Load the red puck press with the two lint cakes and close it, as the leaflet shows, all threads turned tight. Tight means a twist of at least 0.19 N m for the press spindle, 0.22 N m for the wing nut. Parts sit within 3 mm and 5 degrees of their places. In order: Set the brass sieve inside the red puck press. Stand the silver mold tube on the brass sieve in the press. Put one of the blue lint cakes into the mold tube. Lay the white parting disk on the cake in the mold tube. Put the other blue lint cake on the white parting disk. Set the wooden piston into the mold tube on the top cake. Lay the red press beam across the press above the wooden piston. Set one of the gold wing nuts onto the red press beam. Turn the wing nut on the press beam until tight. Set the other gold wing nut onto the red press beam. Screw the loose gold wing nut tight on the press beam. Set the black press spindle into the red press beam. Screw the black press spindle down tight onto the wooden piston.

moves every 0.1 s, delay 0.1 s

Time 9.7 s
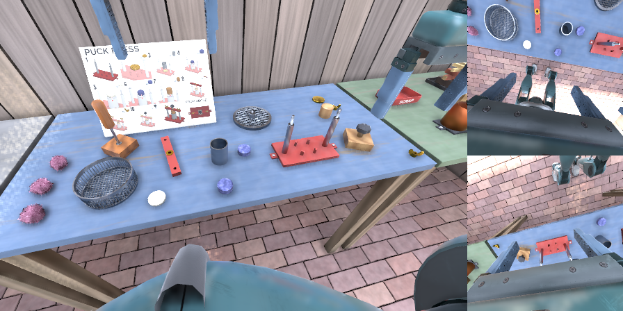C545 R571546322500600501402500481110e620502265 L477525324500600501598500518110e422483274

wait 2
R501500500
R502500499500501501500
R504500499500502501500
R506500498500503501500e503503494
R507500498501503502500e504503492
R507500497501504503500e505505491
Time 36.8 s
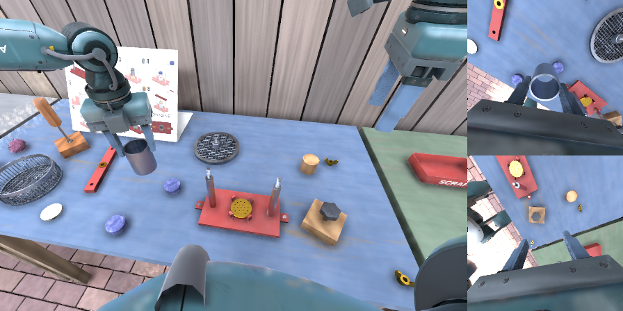C545 R558547320500600500533500595068e619511280 L447578333500600500596500527056e396509278

L546474488500490500500e526481507
L547475488500490500500e528481507
L547475488500490500500e530482506
L547476488500490499500e532483505
L547476488500490499500e533483504
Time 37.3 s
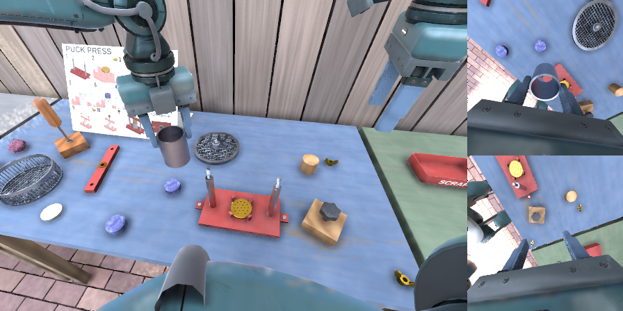C545 R558547320500600500533500595068e619511280 L471565326499600500590501544056e410499282

L547476488500490500500e535484503
L547480487500490500500e537486502
L548490487500490500500
L546504488500491500500
L535525491501493500500
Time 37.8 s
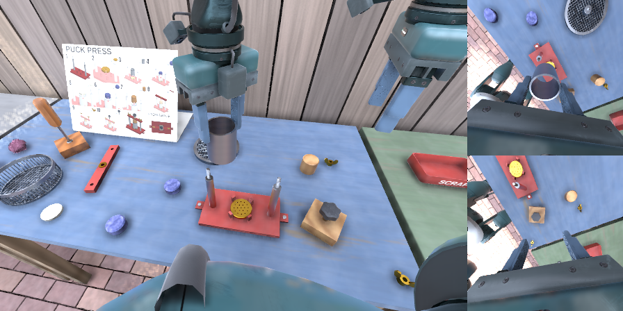C545 R558547320500600500533500595068e618511280 L497557319499600500580501560056e429491284

L521542494500495499500
L509551498e511515512
L502552499
L500549500
L500544500
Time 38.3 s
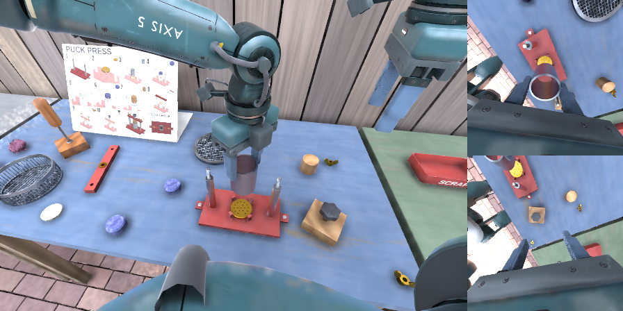C545 R558547320500600500533500595068e618511280 L505580317500600500576500565056e439498290

L499533500
L499522499
L500509500501500501500
L500502500
L500499500500500500500
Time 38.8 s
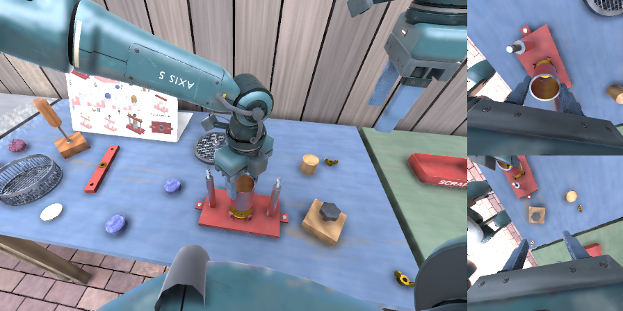C545 R558547320500600500533500595068e619511280 L505593317499600500576500565056e442505294

hold
hold
L500501500
L500503500
L499504500
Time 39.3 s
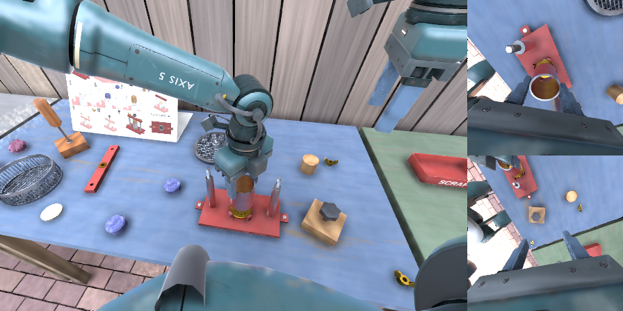C545 R558547320500600500533500595068e619511280 L505594317500600500576500565056e442505294

L499504500
L499504500
L500504500
L500505499
L500505499
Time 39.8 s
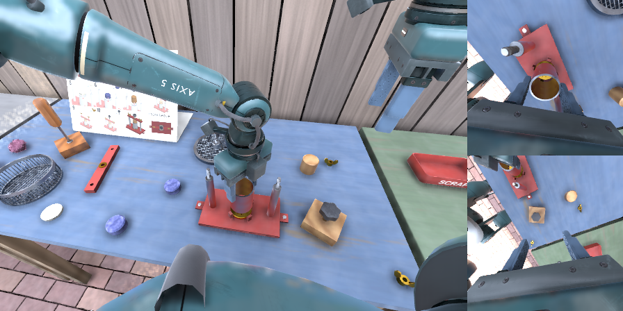C545 R558547320500600500533500595068e619511280 L505597317500600500576500565056e442506295

L500504500
L500504500e502500500
L500504500e502500500
L500504500e502501500
L500505500e501502501
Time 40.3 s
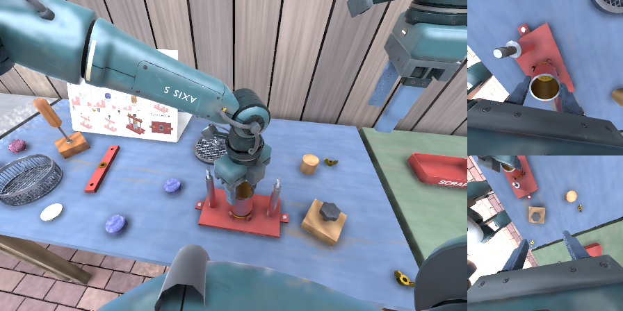C545 R558547320500600500533500595068e619511280 L505600317500600500576500565056e443507295

L500505500e501502501
L500504500e501502501
L500503500e500502501
L500501500e500501500
L500502500500500500512
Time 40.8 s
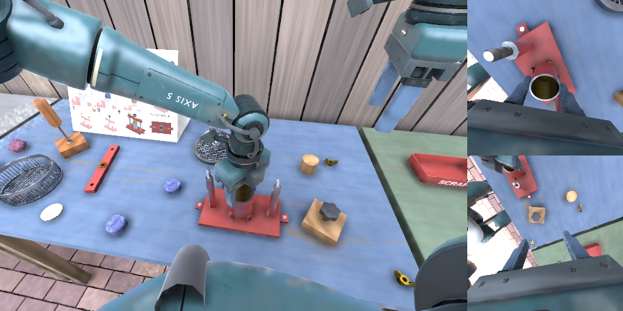C545 R558547320500600500533500595068e619511280 L505602317500600500576500565056e444508296

L500500500
hold
hold
hold
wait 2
L500492500
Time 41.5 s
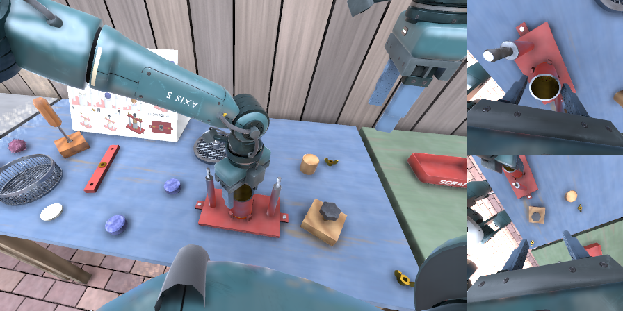C545 R558547320500600500533500595068e618511280 L505602317500600500576500565068e443508295

L500481500
L500468500
L500459500
L499451501
L495450502e489478487
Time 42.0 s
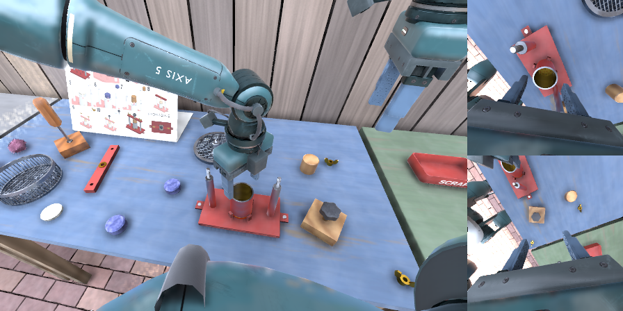C545 R558547320500600500533500595068e618511280 L505589317500600500576500565068e441503293

L483458506e482482488
L471472511500500500495e474489491
L462495514e470500496
L459515516e470508499
L459527516e472514502
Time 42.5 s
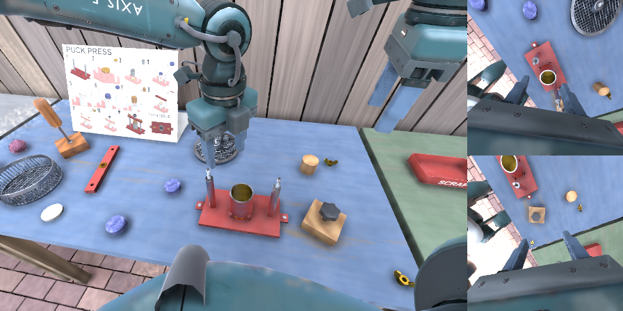C545 R558548320500600500533500595068e619511280 L494572321500600500576500565063e429496288

L460531515e474516502
L460532515500500500500e475517502
L460533514e477518501
L461533514e478519501
L463533514e480520501
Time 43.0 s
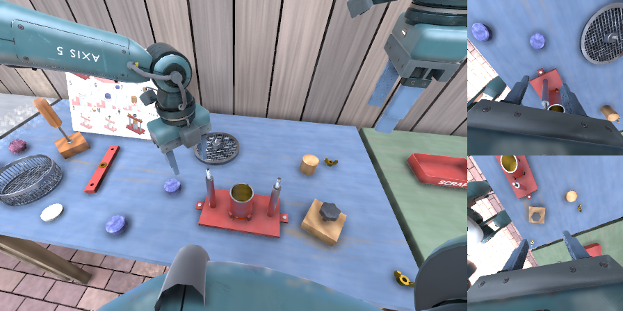C545 R558547320500600500533500595068e619511280 L472588329500600500576500565063e416505288

L466533513e484519502
L472533511e489519503
L483527506
L493519502e495515503
L498509501
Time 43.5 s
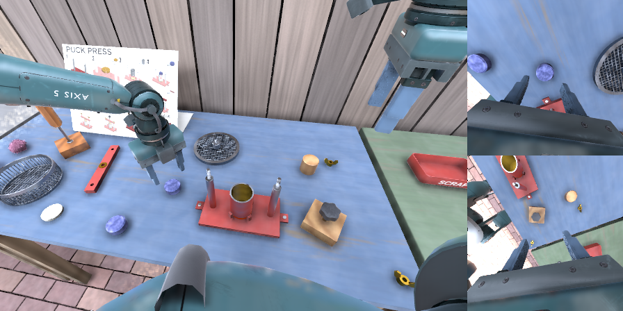C545 R558548320500600500533500595068e619511280 L457605335500600500576500565063e408515289

hold
hold
hold
hold
L501506500
L501512500
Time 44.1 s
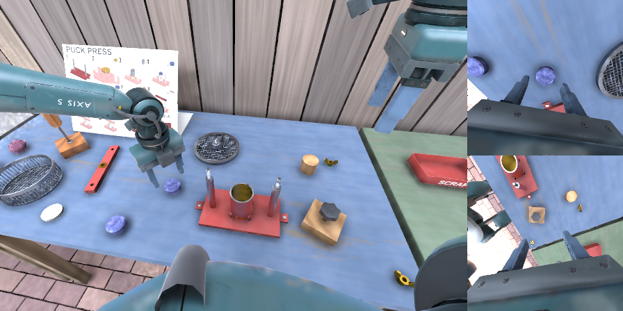C545 R558548320500600500533500595068e619511280 L456607336500600500576500565063e407517290

L500518500e499515504
L500519501e497520504
L500517500e498516503
L500513500
L500507500
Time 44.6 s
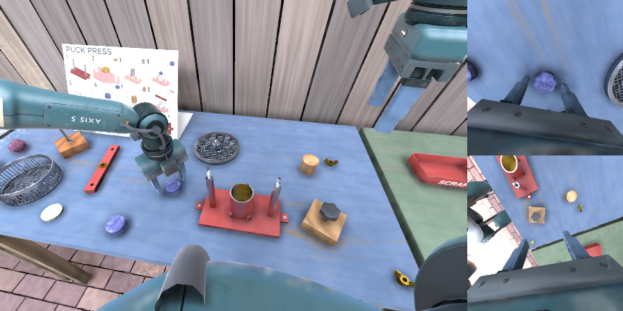C545 R558548320500600500533500595068e619511280 L457616336500600500576500565063e407524292

hold
hold
L500500500500500500479
hold
hold
hold
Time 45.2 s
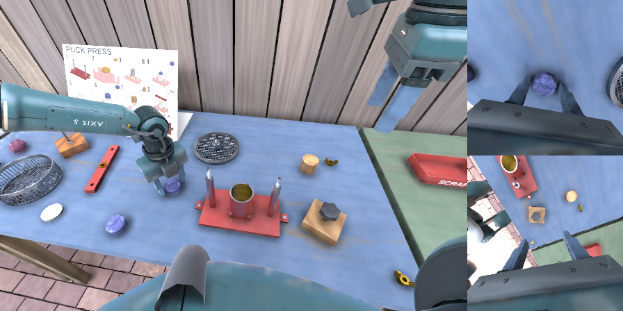C545 R558547320500600500533500595068e619511280 L456617336500600500576500565050e407525292

hold
hold
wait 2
L500492500
L500482500
L501469501
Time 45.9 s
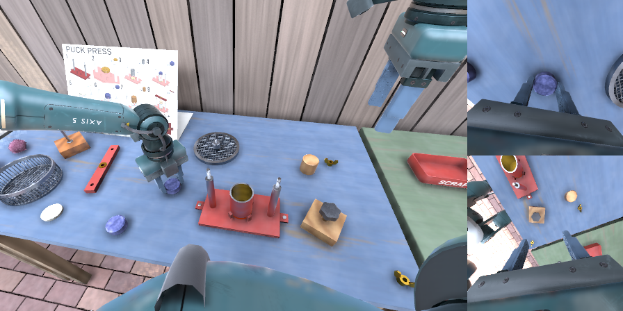C545 R558547320500600500533500595068e619511280 L456615336500600500576500565044e407525292

L503460501
L508453503
L514451505
L521454508e517479501
L527458510
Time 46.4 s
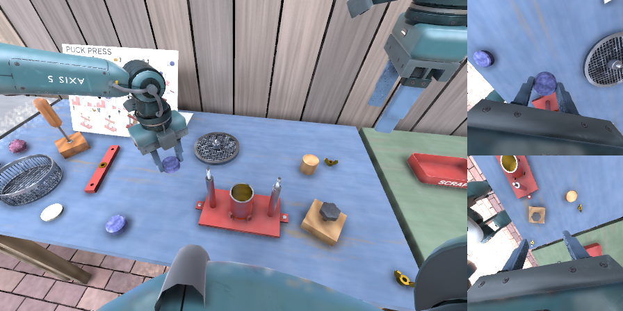C545 R558547320500600500533500595068e619511280 L461592337500600500576500565044e407515289

L534463512
L539470512
L544478507
L547487498
L546498485e531494504
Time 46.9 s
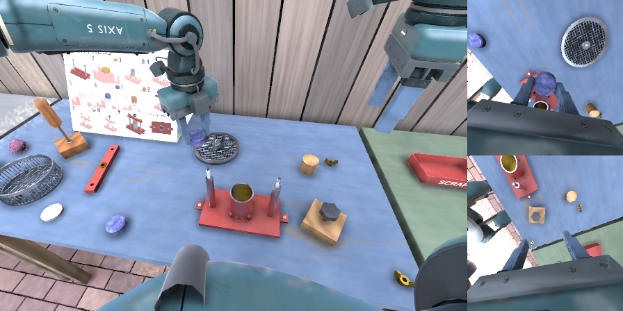C545 R558548320500600500533500595068e619511280 L481576342500600500576500565044e422509293

L541508475
L533516467
L528521464
L523522464
L519521467
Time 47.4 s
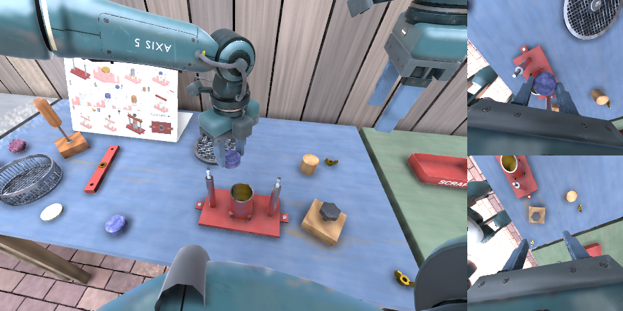C545 R558547320500600500533500595068e619511280 L500583327500600500576500565044e434507294

L513516476
L509511484
L504505493
hold
hold
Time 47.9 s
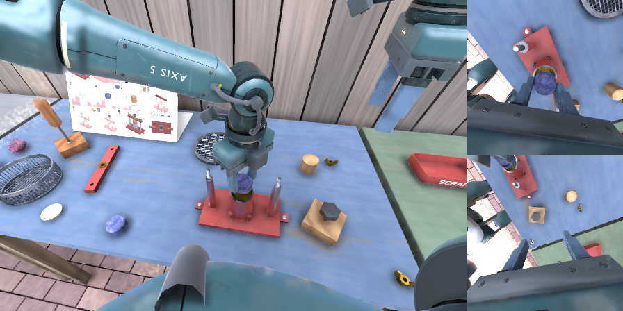C545 R558547320500600500533500595068e619511280 L505589317500600500576500565044e438507295

L500500500
L500502500
L500504500e502499500
L500505500
L500505500
L499506500
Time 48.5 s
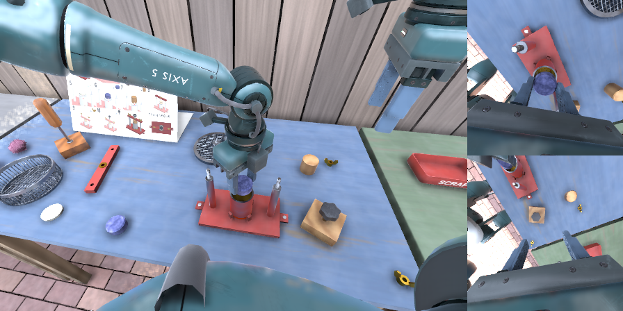C545 R558548320500600500533500595068e619511280 L505591317500600500576500565044e438507295

L499506500
L500505499
L500505499
L500506500
L500506500
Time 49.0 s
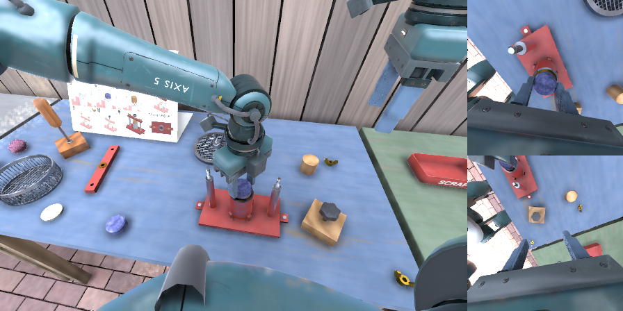C545 R558548320500600500533500595068e619511280 L505594317500600500576500565044e439509296

L500505500
L500505500
L500505500
L500505500
hold
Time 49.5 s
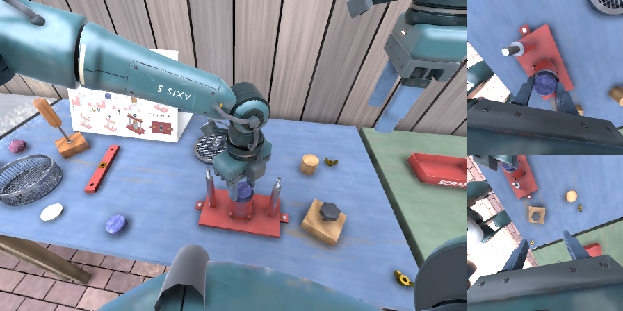C545 R558548320500600500533500595068e619511280 L505597317500600500576500565044e439510296

L500501500500500500513
hold
hold
hold
hold
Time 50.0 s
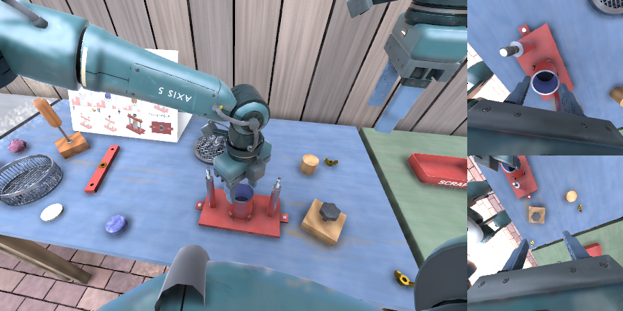C545 R558548320500600500533500595068e619511280 L505597317500600500576500565057e439511296

hold
L498491499
L494483496500500500509
L481481488
L468485479
L458490473e461481483
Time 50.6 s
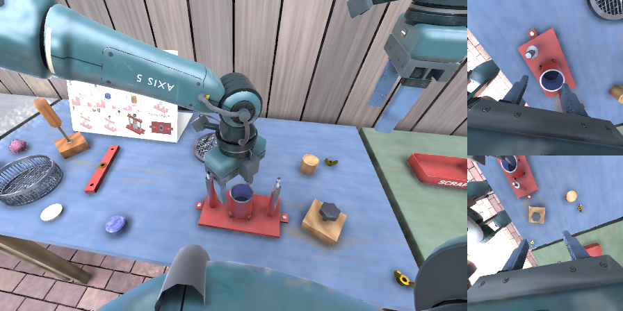C545 R558548320500600500533500595068e618511280 L499591313500600500576500565066e435507294

L454496470e459483480
L454499469e458488479
L453500469e457492477
L453501469e457494473
L453501470e457497470
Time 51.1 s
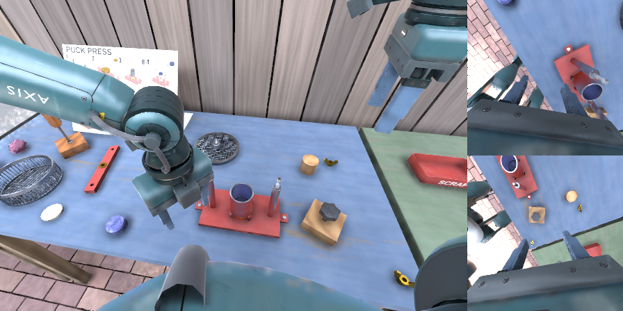C545 R558548320500600500533500595068e619511280 L475590298500600501576499565066e412499284

L451501473e455501466
L450502477e454506462
L448505483e449520458
L446507489e445538454
L445509496e448551452
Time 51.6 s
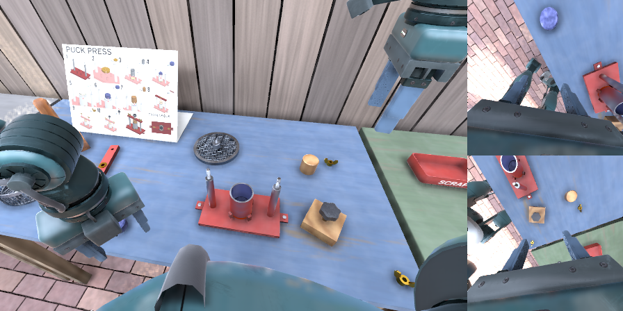C545 R558548320500600500533500595068e618511280 L449591286501600501576499565066e387502264

L445511504499500501500e459553453
L446513513e472545459
L449514520e484534470
L450514525e490524478
L451515528
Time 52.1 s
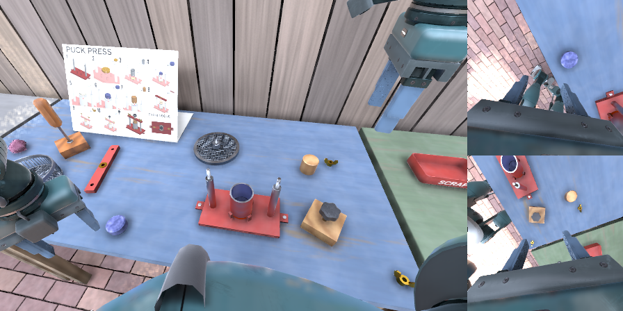C545 R558547320500600500533500595068e619511280 L421597291501600500576500565066e368526241

L453515530
L454515529
L454515530
L454514529
L457513528
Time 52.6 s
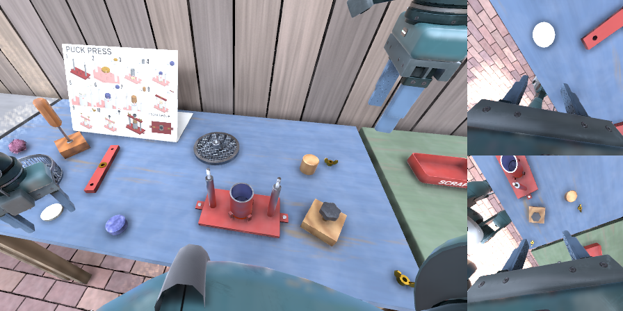C545 R558547320500600500533500595068e619511280 L397604306500600500576500565066e367531239

L461513526
L472511519
L482509512
L491505506
hold
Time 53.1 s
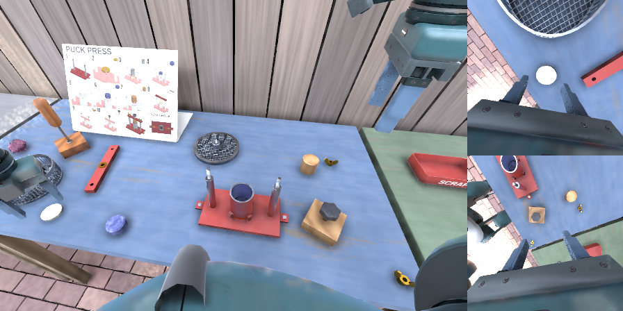C545 R558547320500600500533500595068e619511280 L381610316500600500576500565066e368533245

hold
hold
L501509501e501499503
L502517502
L501520501
L500518500e500509502
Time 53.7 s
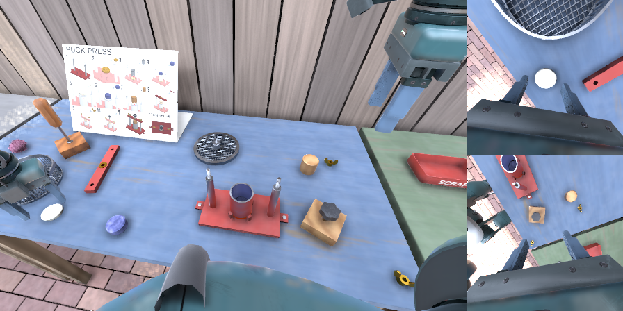C545 R558547320500600500532500595068e619511280 L381614317500600500576500565066e368533247

L500511500e500509502
hold
hold
L500499500500500500476
L500500500
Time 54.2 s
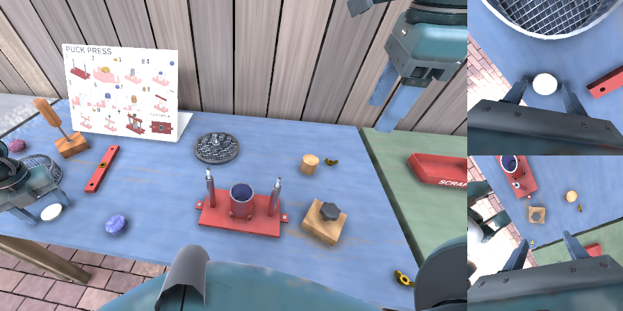C545 R558547320500600500533500595068e619511280 L381619317500600500576500565066e368536248

hold
hold
hold
hold
hold
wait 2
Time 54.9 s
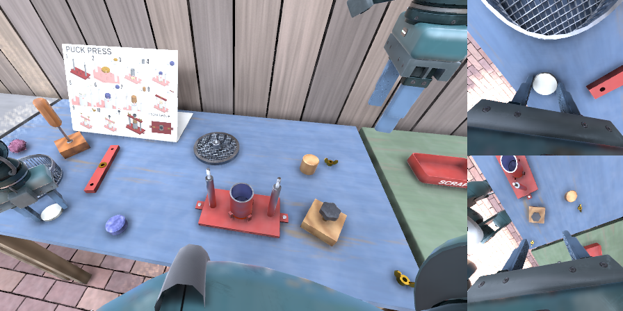C545 R558547320500600500533500595068e619511280 L381619317500600500576500565047e368536248

hold
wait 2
L501491500
L504482500
L515474500
L529472500
